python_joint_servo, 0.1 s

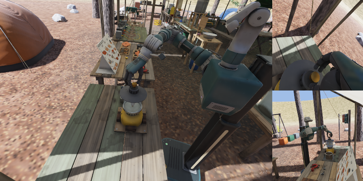R joints 110 28 -92 110 -92 58 -142, 474 102 1059, -2 3 -100, 64 76 1, 36, tips 15 21 124, 24 72 125, 6 73 125, -10 40 66, -21 39 60. Torso joints 640. Camera 329 628 1441, 19 -76 -62, -95 -30 8
arm.servo_j([1.913, 0.482, -1.613, 1.911, -1.604, 1.015, -2.474])
arm.gripper.move(0.036)
arm.move_thumb(0.015, 0.021, 0.124)
arm.move_index(0.024, 0.072, 0.125)
arm.move_middle(0.006, 0.073, 0.125)
arm.move_ring(-0.010, 0.040, 0.066)
arm.move_little(-0.021, 0.039, 0.060)
torso.move(0.640)

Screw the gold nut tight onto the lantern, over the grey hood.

arm.servo_j([1.909, 0.484, -1.611, 1.907, -1.595, 1.016, -2.489])
arm.gripper.move(0.037)
arm.move_thumb(0.015, 0.020, 0.124)
arm.move_index(0.024, 0.071, 0.125)
arm.move_little(-0.021, 0.040, 0.059)
